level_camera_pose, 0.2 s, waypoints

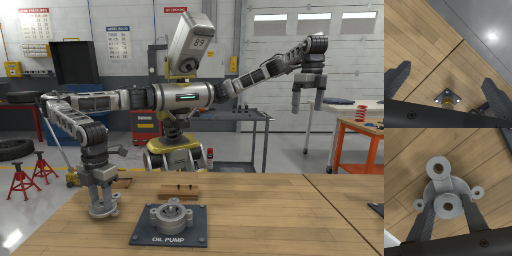R -267 364 537, 0 100 0, 89 0 -45, 41. L 403 128 735, 0 100 0, 89 0 45, 110. Base. Camera 404, 0 26 97, 100 1 0
R433591384500600500589500455041 L601532434500600500589500545110 B500500500

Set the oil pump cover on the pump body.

R436586384500600500591500458031
